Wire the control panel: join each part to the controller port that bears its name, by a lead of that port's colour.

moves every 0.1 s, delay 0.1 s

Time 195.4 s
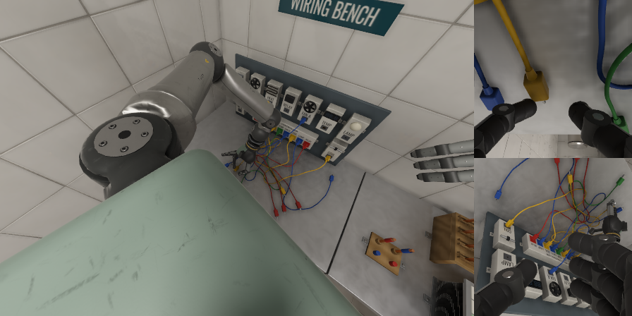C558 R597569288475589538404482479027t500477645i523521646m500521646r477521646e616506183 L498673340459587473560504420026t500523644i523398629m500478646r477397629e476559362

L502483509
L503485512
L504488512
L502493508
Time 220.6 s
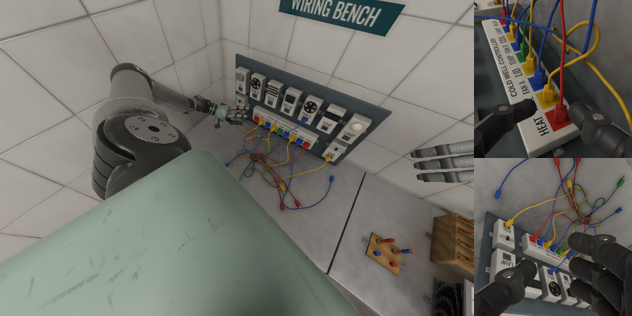C558 R597569288475589538404482479027t500477645i523521646m500521646r477521646e616507183 L501650396590541487465588533027t500523644i523401633m500478646r477401632e416560347

L485473446505515505500r500498498
L497477447508522507500
L512484455510528507500r500498498
L524490464512532507500r500497497
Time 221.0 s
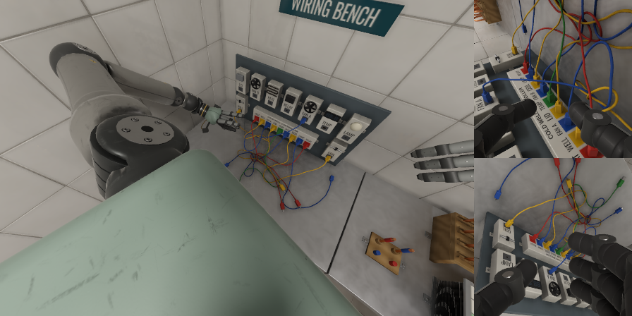C558 R597569288475589538404482479027t500477645i523521646m500521646r477521646e617507184 L496640373581550470468581549027t500523645i523398629m500478646r477400632e406550341

L532495471513532506500
L534497474514532505500
L536497473515532503500
L536497473515532501500
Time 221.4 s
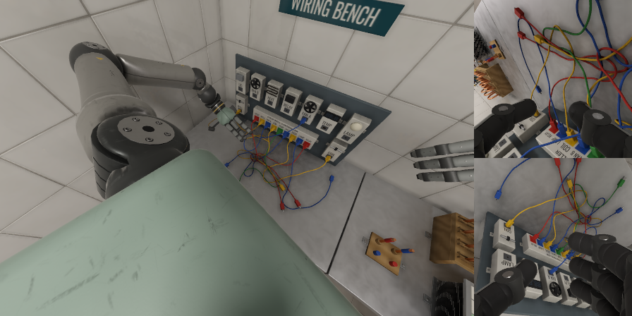C558 R597569288475589537404482479027t500477645i523521646m500521646r477521646e616506183 L508638360557564449493567574027t500523645i523398629m500478646r477400631e418556349

L535498473515531499500
L534498474514530498500
L535498473514531496500e549507518
L534498473513531494500e549504515
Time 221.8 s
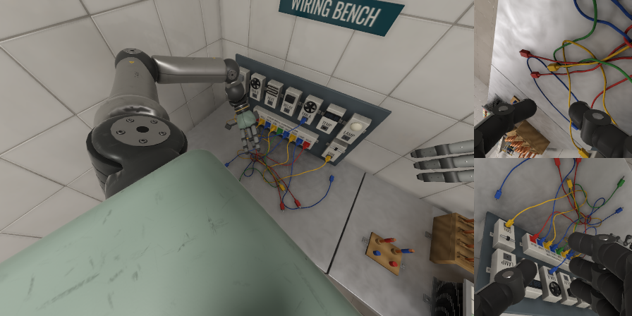C558 R597569288475589538404482479027t500477645i523521646m500521646r477521646e616506183 L521638351536574443526551582027t500523645i523398629m500478646r477400631e432561356

L534498473513530493500e548503512
L533500473512529492500e545502508
L533504472511530490500e546500506
L531511472509530489500e545501503
